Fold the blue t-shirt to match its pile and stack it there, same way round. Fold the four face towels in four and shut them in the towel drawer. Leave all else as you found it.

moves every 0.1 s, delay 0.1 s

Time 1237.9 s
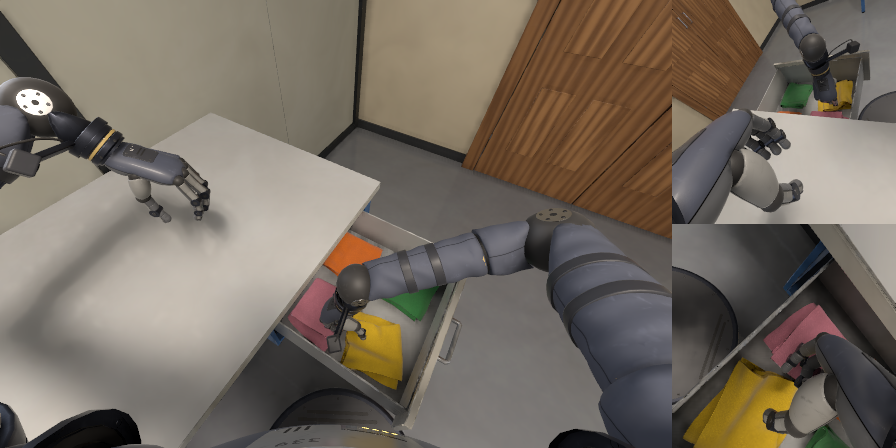C552 R510669299544588481418548530032t515514624i515578626m506543574r490540566l479539559e583583307 L431595330503599487401501483040t515481624i521426625m504425625r487425622l472423609e370567268 E502552

R499510500501496501500t500504500i500495500
R498509500501496501500t500504500i500496500
R498509500501496502500t500504500i500495500
R498510500501496502500t500504500i500496500
R498509500502496501500t500504500i500495500
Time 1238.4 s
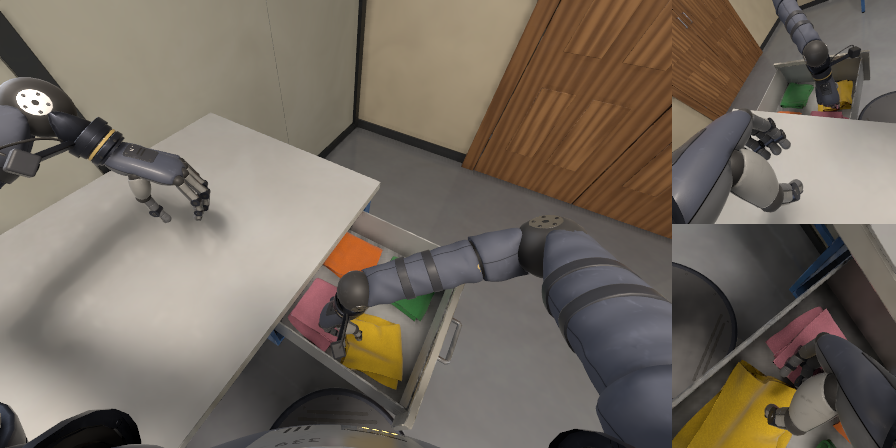C552 R509674299543589486414545525023t515519624i515571626m506543574r490540566l479539559e582586306 L431595330503599487401501483040t515481624i521426625m504425625r487425622l472423609e370567268 E502552

R498508500501497501500t500504500
R499507500501498502500t500505500i500497500
R500506500501498501500t500505500
R500504500t500503499i500495499
R499501500500499501500t500508498i500491498m500500497r500500498l500500498e498497502
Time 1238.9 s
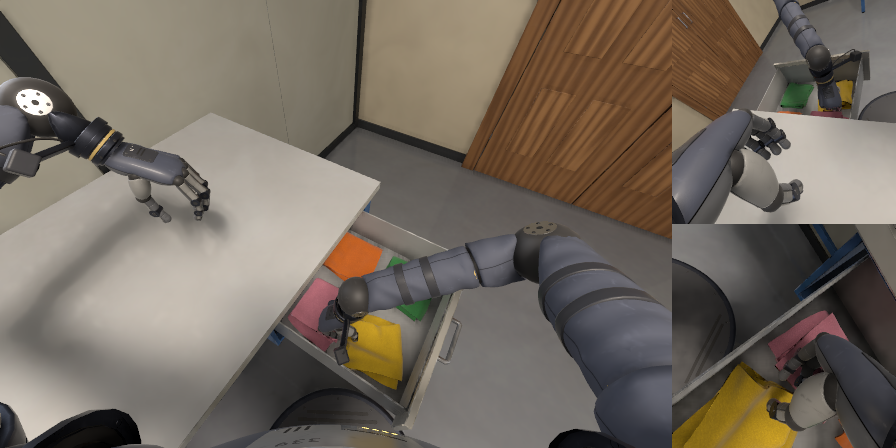C552 R508679299542590490412543521014t515526625i516566626m506543574r490540566l479539559e581589305 L431595330503599487401501483040t515481624i521426625m504425625r487425622l472423609e370567268 E502552

R500500500t499501500i499501500m499500500r499500500l500500501e499496502
Rm500500501l500500501e500499500
Rr500500501l500500501
R500501500i500502500
R500505500
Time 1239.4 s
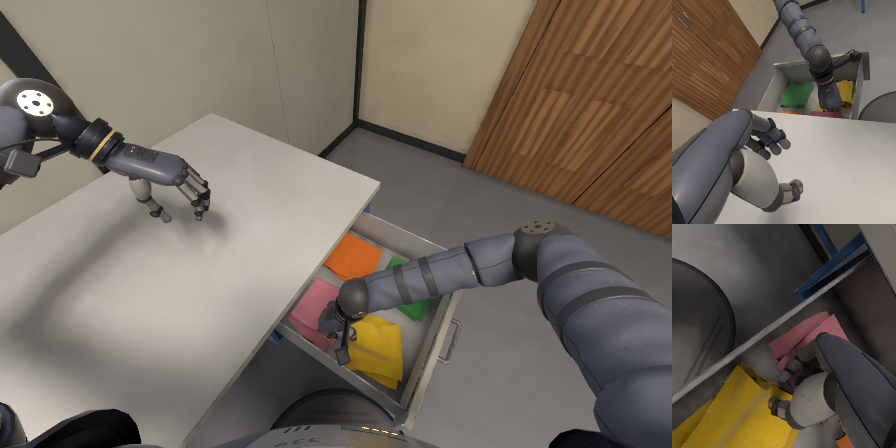C552 R508679299541591490412542520011t515529624i515565625m506544575r490540566l479539560e580588305 L431596330503599487401501483040t515481624i521426625m504425625r487425622l472423609e370567268 E502552

R500509500
R501512500
R501512500
R502511500
R502509500
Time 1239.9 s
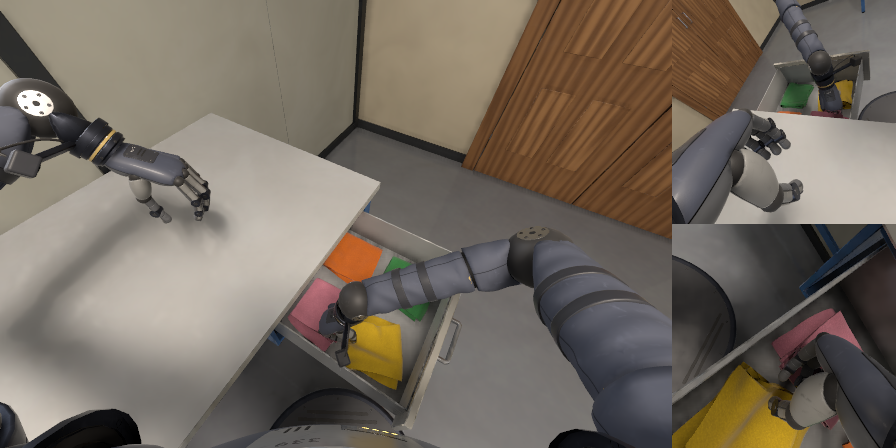C552 R508684299541591490412542520011t515528624i515565625m506544575r490540566l479539560e580591304 L431596330503599487401501483040t515481624i521426625m504425625r487425622l472423609e370567268 E502552

R501508500
R501507500t500503500i500498500
R502505499t501505499i501496499m500500499
Rt501502500i500499500
R502500500
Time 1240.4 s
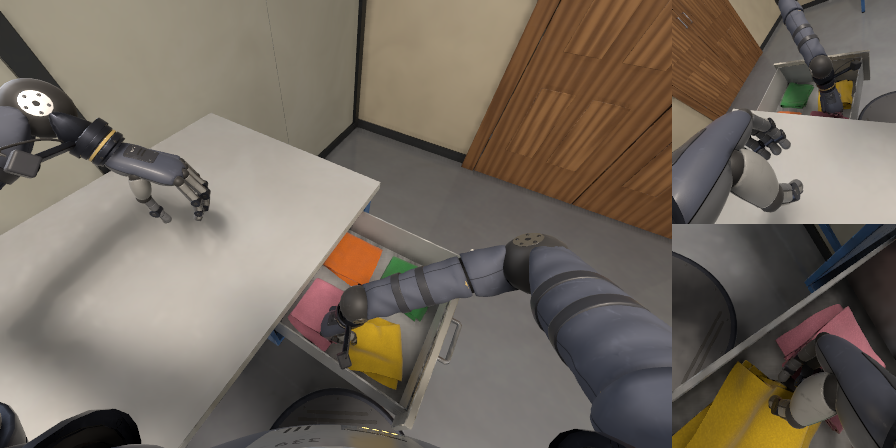C552 R509688299541591490412542520008t515531624i516563625m506543574r490540566l479539560e579593303 L431596330503599487401501483040t515481624i521426625m504425625r487425622l472423609e370567268 E502552

Rt501511497i501490497m500500499r500500498l500500499
R502500500t502523492i503478492m500500497r500500497l501500497
Rt503529487i505473487m500500497r500500497
Ri504478489m500500497r500500497l501501497
Rm500500497r500500497
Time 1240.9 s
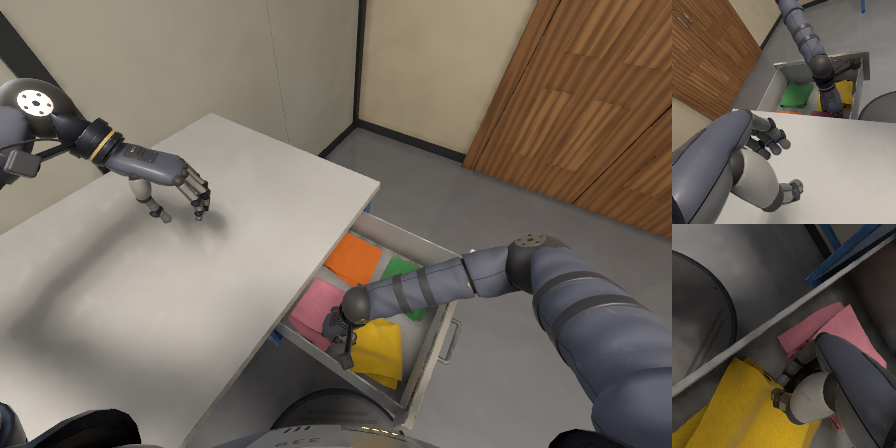C552 R510688299541591490412542520000t516538622i517555623m507544571r490540563l479539557e580593303 L431596330503599487401501483040t515481624i521426625m504425625r487425622l472423609e370567268 E502552

Rt503525488m500500497r500500497l500500498
Ri503477489m500500497r500500497l500500498
Rt502526488m500500497l500500498
Ri503476488m500500497r500501497l500501498
Rm500500497l500501498
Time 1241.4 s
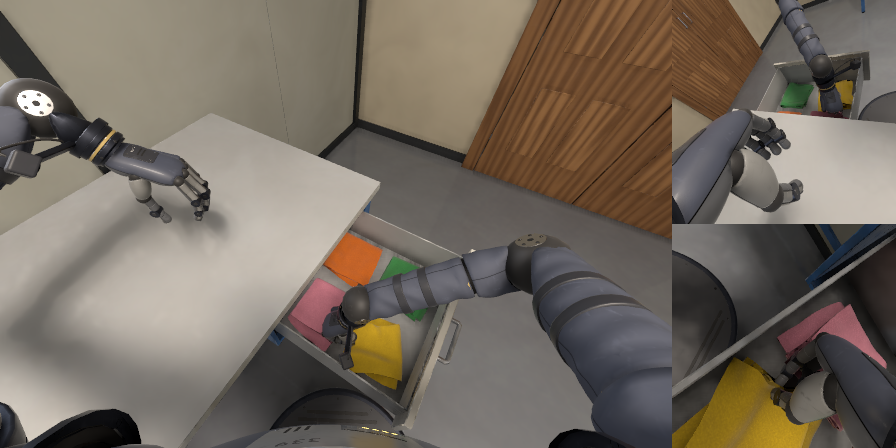C552 R510688299541591490412542520000t517538623i518555623m507544567r490540559l479540554e580593303 L431596330503599487401501483040t515481624i521426625m504425625r487425622l472423609e370567268 E502552

R501497500t502527487i503475487
R501494501i504475487m500501498r499501499l500501499
R501493502t502528487l500501499
R501493502r500501499
R502494502r500501499
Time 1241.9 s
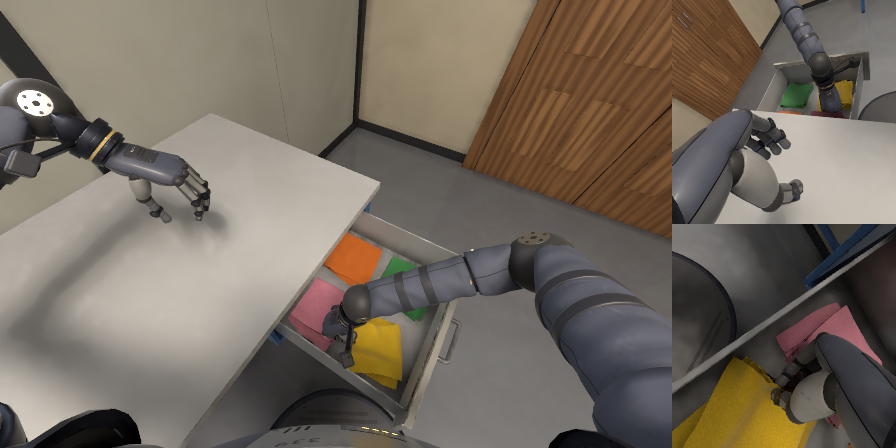C552 R510686300541591490411542520000t516538623i517554623m507545563r490541557l478541551e581592303 L431596330503599487401501483040t515481624i521426625m504425625r487425622l472423609e370567268 E502552

R502494503r500502499
R502493504i505474487
R501494504
R501496504t503529486
R502498504i505474486
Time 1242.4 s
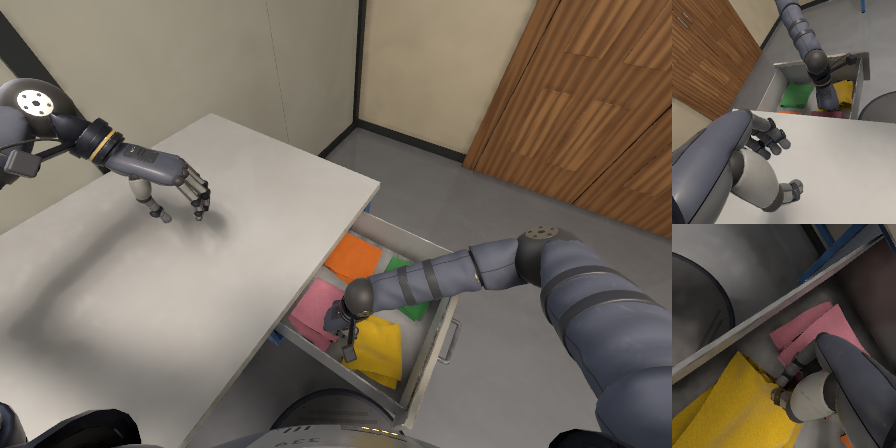C552 R511683301541591490412542520000t516538623i517554624m507545563r490543556l478542551e582589304 L431596330503599487401501483040t515481624i521426625m504425625r487425622l472423609e370567268 E502552

R502499504
R502500504t503530486
R502500503
hold
hold
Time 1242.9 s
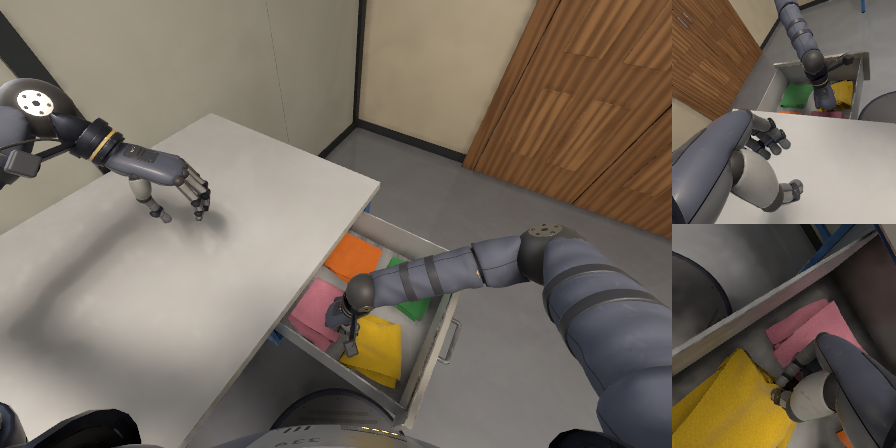C552 R512682303541591490412542520000t516538624i517554624m507545563r490543556l478542551e583589304 L431596330503599487401501483040t515481624i521426625m504425625r487425622l472423609e370567268 E502552

Ri505473486
hold
R501500502
R502500504t503531485
R502500506
R502501506
R503503507
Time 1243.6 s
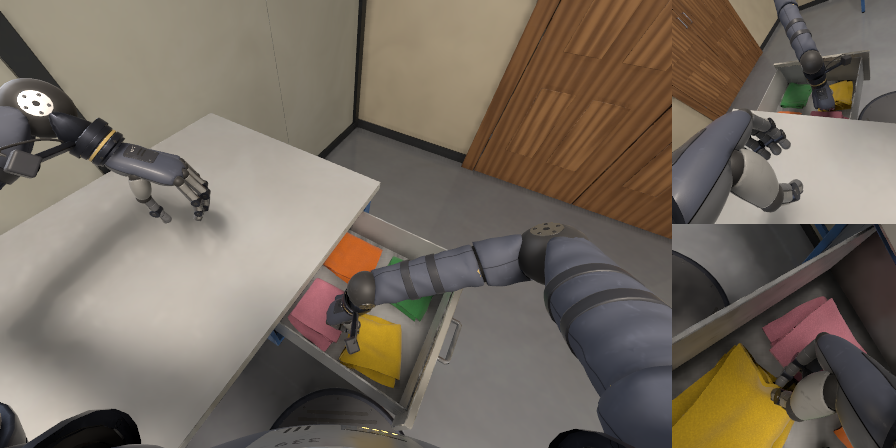C552 R512683305541591490412542520000t516538624i517554624m507545563r490543556l478542551e583588304 L431596330503599487401501483040t515481624i521426625m504425625r487425622l472423609e370567268 E502552

R503505507e498498502
R502508504
R500509500
R500508498
R499505499
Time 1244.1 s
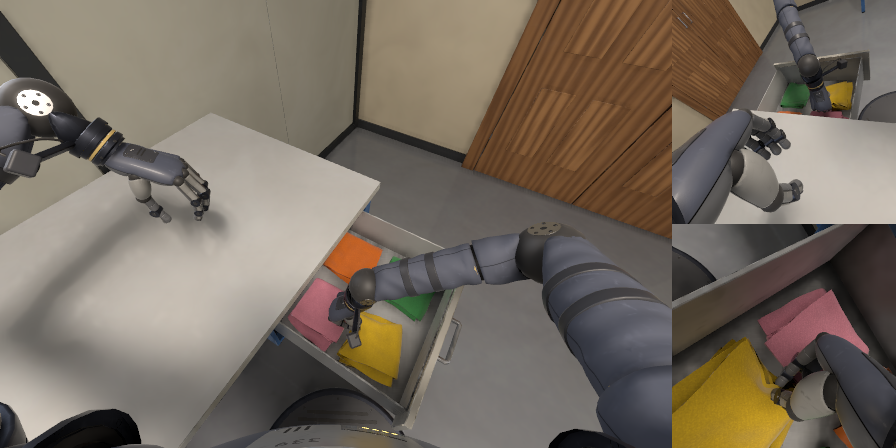C552 R513686307541591490412542520000t516538624i517554624m507545563r490543556l478542551e582588304 L431596330503599487401501483040t515481624i521426625m504425625r487425622l472423609e370567268 E502552

R499503499
R499503499
R500502499
hold
hold
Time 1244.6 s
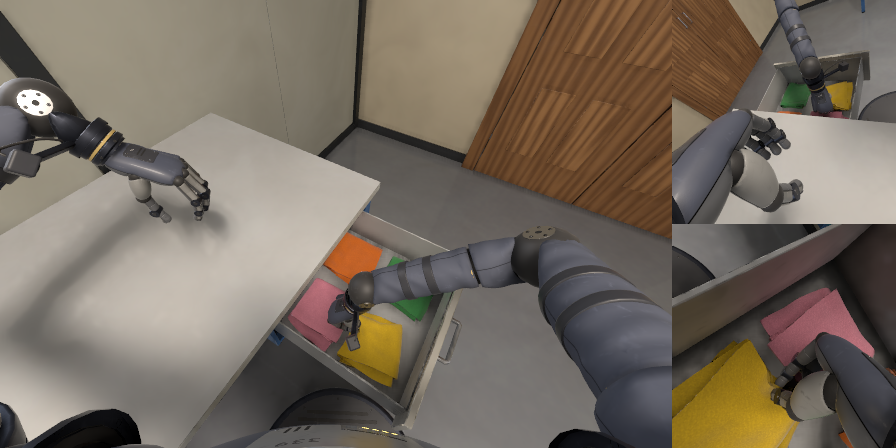C552 R513688307541591490412542520000t516538624i517554624m507545563r490543556l478542551e582590304 L431596330503599487401501483040t515481624i521426625m504425625r487425622l472423609e370567268 E502552

hold
R500500499t503529487i505474487
Rt501517493i502485493m500501503r500498504l500500502
R501501498t500501499i500500499m500497506r500496505l501497504
Rt499495500i499506501m500499510r500498509l501498507
R500500499t499490500i498510501
R499499500i499509501r500501503l500500504
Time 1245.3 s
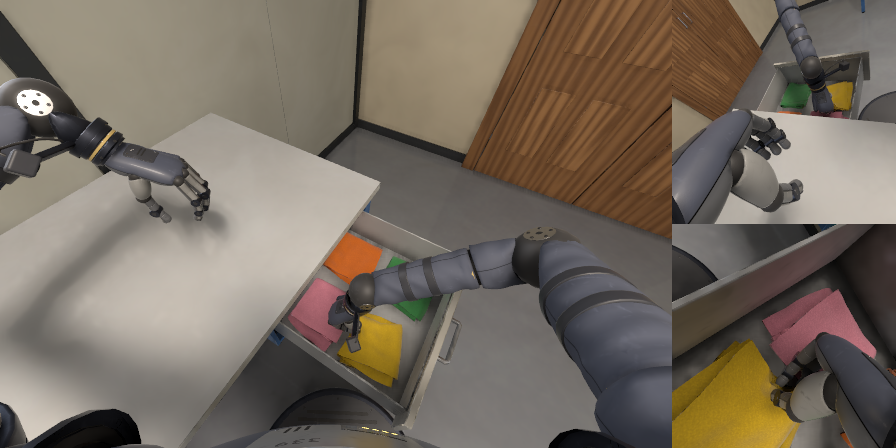C552 R513688306541591490412542520000t515537624i516557624m507543569r490540562l479539555e582590304 L431596330503599487401501483040t515481624i521426625m504425625r487425622l472423609e370567268 E502552

R498499500t500492500i499507500m499500502r500500502
R498498500t500497500i500503500
R496496501
R493493502
R492487502
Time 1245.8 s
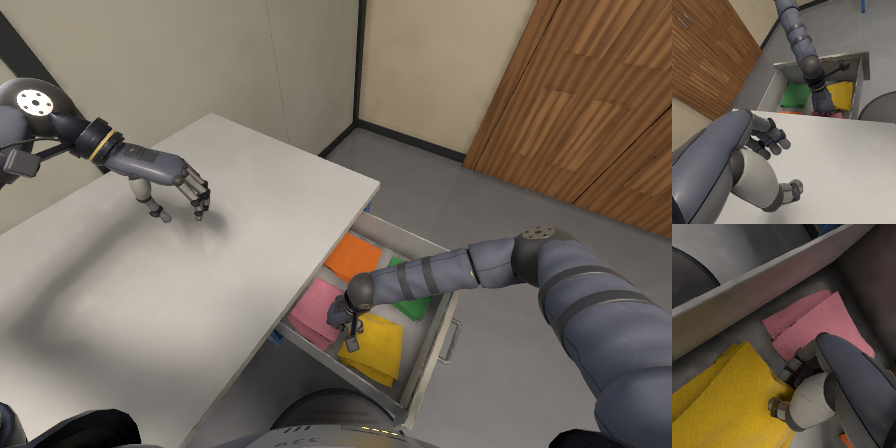C552 R512687306541591490412542520013t515527624i515566625m506543574r490540566l479539559e581590304 L431596330503599487401501483040t515481624i521426625m504425625r487425622l472423609e370567268 E502552

R494483502
R498481501500501500500
R503479499500502501500
R508473497501504502500e518484501
R512467496501505504500e526479499
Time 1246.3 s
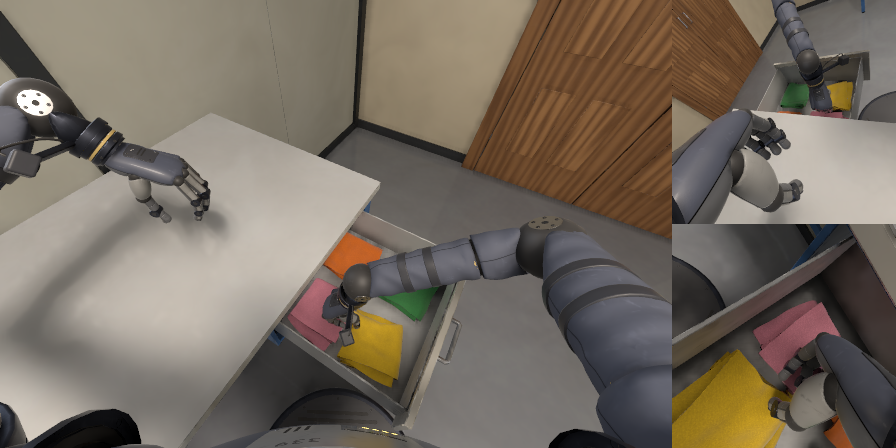C552 R510678307540591490412541522012t515527624i515566625m506543574r490540566l479539559e583586306 L431596330503599487401501483040t515481624i521426625m504425625r487425622l472423609e370567268 E502552

R516465496501505505500
R519466496502506506500
R523468494503506508500t500504499i500496499m500500499r500500499
R527471493503506509500t501502500i500498500m501500500r500500499
R530474493503506510500t501505499i501495499m500500499
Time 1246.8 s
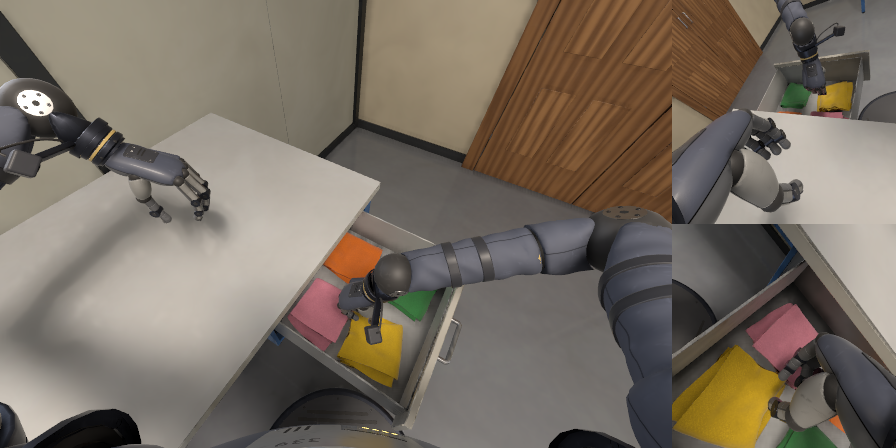C552 R519660304529595490410530533011t515528624i515565625m506544574r490540566l479539559e601576301 L431596330503599487401501483040t515481624i521426625m504425625r487425622l472423609e370567268 E502552

R531477493504505511500t500500501i500499501m500500501r500500501
R532482493505505512500t500502500i500497499m499500500r500500501
R532486493505505512500t501509498i501491497m500500497r500500497l500500498
R527490494505503510500t500501500i500499500m500501500r500500499l501500500
R519494496504502507500t500504499i500496499m500500499r500500499l500500499
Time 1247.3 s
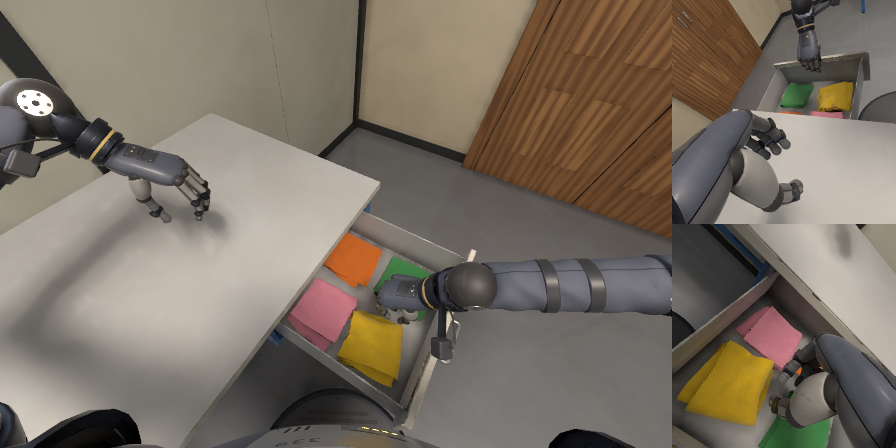C552 R535648301507600497410508544003t516533623i516559624m506543573r490540565l479539559e627569277 L431596330503599487401501483040t515481624i521426625m504425625r487425622l472423609e370567268 E502552

R509498498t499495502i499506502m500500502r500500502l500500501
Rt499497501l500500501
hold
hold
R508499498501501503500t500501500i500499500
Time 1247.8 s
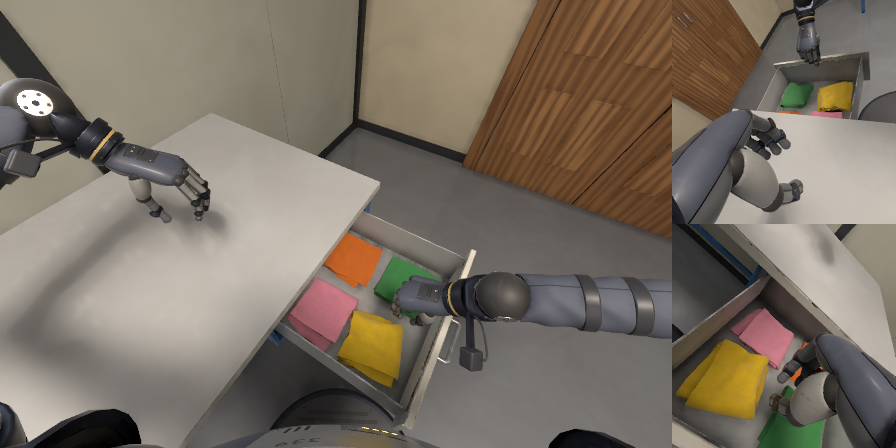C552 R540646300501600500411500545006t515532624i516562625m506544574r490540566l479539559e632567269 L431596330503599487401501483040t515481624i521426625m504425625r487425622l472423609e370567268 E502552

R517499496503502507500t500501500i499500500
R526499494505503510500t500505499i500496499m500500499r500500499
R530499493506504511500t500502500i500498500m500499500r499500500
R524500494505503509500t501505499i501495499m500500499r500500499
R516500496504502507500t501512496i502488496m500500497r500500497l500500497
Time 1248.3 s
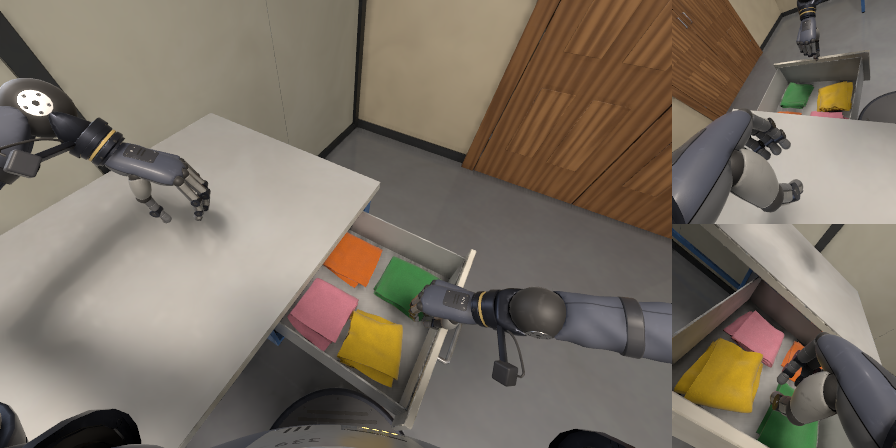C552 R549646298487599507414486549002t515535624i516559625m506543574r490540566l479539559e638562253 L431596330503599487401501483040t515481624i521426625m504425625r487425622l472423609e370567268 E502552

R512500498503501506500t500501500i500498500m500500501r501500500l501500500
R511501499503501505500t500505499i500496499m500500499r500500499l500500499
R511500498503501504500t499496501i499504501m500500502r500500502l500500501
R511500499503502505500t500502499i500498499m500500499r500500499l500500499e501491495
R511499501504502506500t500498501i500502501m500500501r500500501l500500501e501498488
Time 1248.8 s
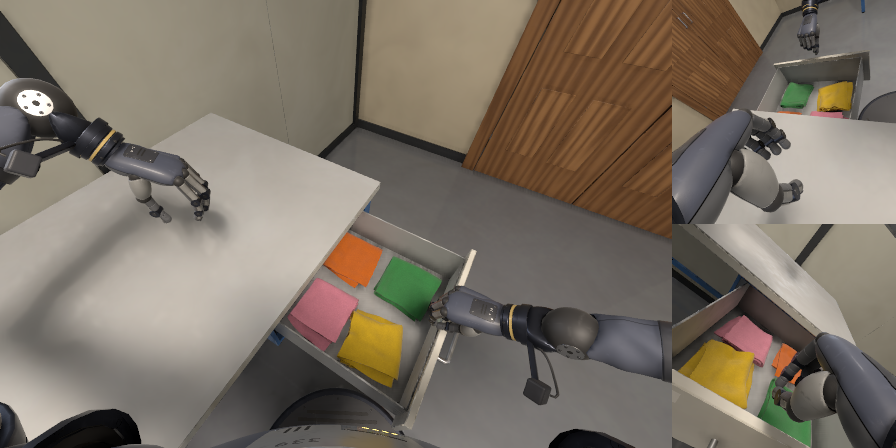C552 R556646297477596514417473549000t515540623i517554624m506543573r490540565l479539558e640557246 L431596330503599487401501483040t515481624i521426625m504425625r487425622l472423609e370567268 E502552

R510501496502500505500t501503499i501496499m500500499r500500499l500500499e501502483
R511501495502500505500t501509497i501492497m500500497r500500497l500501498e500502485
R511501496503500505500t501510497i501490497l501501497e500500487
R514502497504500507500t500496502i499504502m500500502r500500502l501500502e500500490
R520503496506500510500t500498501i500502501m500500501r500500502l500499501e500501491
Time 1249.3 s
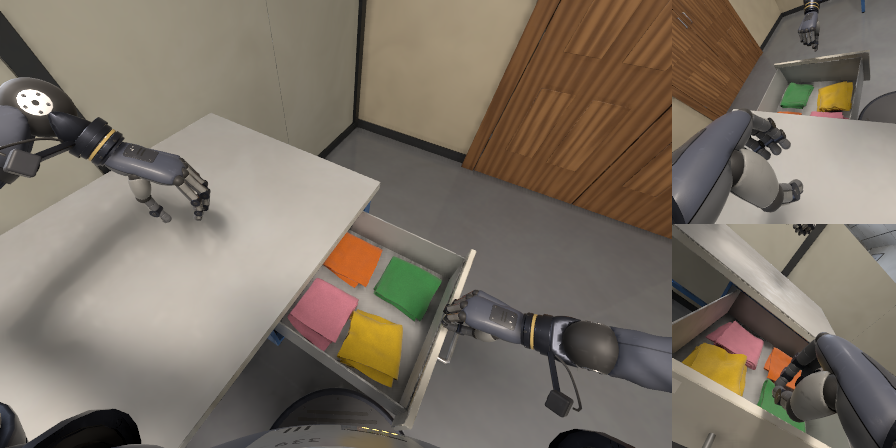C552 R562646296468592520422462549000t515542622i517552624m506544571r490540562l479540556e641556239 L431595330503599487401501483040t515481624i521426625m504425625r487425622l472423609e370567268 E502552

R524506495508500513500t500498501i500502501m500500503r500500503l500499503e500502498
R525509495508500513500t500504499i500496499m500500501r499500500l500500501e498505506
R523513496508500513500t500502501i500497501m500500502r500500501l500500501e498511515
R519515497509500514500t500502501e496519522
R514518500509500514500t500503501i501497500e494526525
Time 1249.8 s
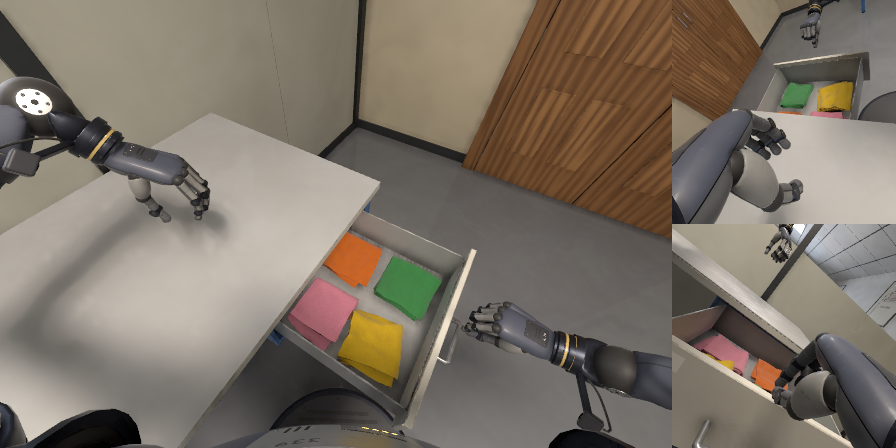C552 R573649294448579532433439542000t515540624i516553626m506543574r490540565l479539559e640559239 L431595330503599487401501483040t515481624i521426625m504425625r487425622l472423609e370567268 E502552

R509522501508500513500t500506498i501492497m500500499e491533525
R504528504508500513500t502516494i503483494m500500497r500501498l500500498
R500535506508500513500t501509497i502490497r500500497l501501497
R494532507507500511500t501505498i500495498m500500497
R489522508505500507500t500501500i498501500m500500497r500500497l500501498
